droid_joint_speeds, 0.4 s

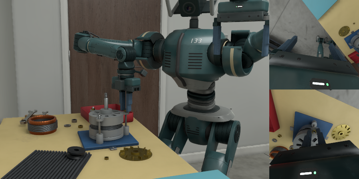R joints 99 38 -101 123 -87 82 -93, 355 -110 120, 0 0 -100, 5 100 0, 20. L joints 141 52 -122 83 -62 104 -154, 455 352 356, 0 0 -100, 0 -100 0, 110. Torso joints 357. Base. Camera 1206 612 381, -77 -61 -17, -62 78 1

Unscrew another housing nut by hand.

[0.04, 0.00, -0.04, 0.00, 0.03, -0.04, 2.01, 0.82, 0.00, 0.00, 0.00, -0.01, 0.00, 0.01, 0.00, 0.00, -0.003, 0.000, 0.000, 0.000]
